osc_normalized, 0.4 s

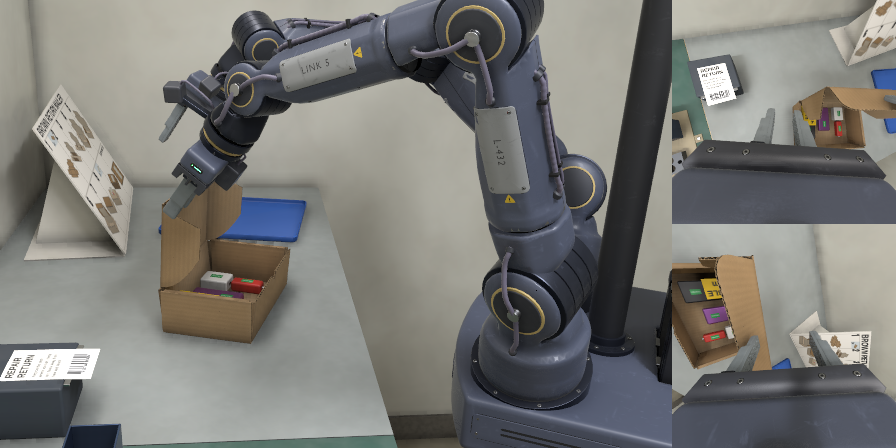R 664 17 279, 54 10 -84, 83 15 54, 72. L 561 210 262, 60 -8 -80, 6 -99 14, 26. Base. Camera 11 1098 632, 31 -88 -36, -94 -35 4

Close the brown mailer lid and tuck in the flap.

[-0.427, -0.079, -0.314, -0.091, 0.536, -0.002, -0.31, 0.000, 0.000, 0.000, 0.000, 0.000, 0.000, 0.54, 0.000, 0.000, 0.000]
